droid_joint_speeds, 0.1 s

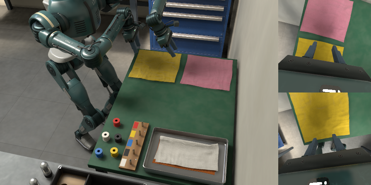R joints 84 0 -80 105 72 -98 76, 356 105 115, 24 11 -97, 43 -90 0, 50. L joints 97 38 -97 104 -115 87 -88, 541 186 117, 45 21 -86, 42 -91 0, 51. Torso joints 331. Base. Camera 1230 -884 1076, -47 53 -70, 78 62 -6

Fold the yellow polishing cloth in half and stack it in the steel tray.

[-0.10, -0.02, -0.11, -0.04, -0.13, 0.09, -0.02, 0.54, -0.10, 0.04, -0.06, 0.03, -0.11, -0.09, 0.05, 0.54, 0.000, 0.000, 0.000, 0.00]
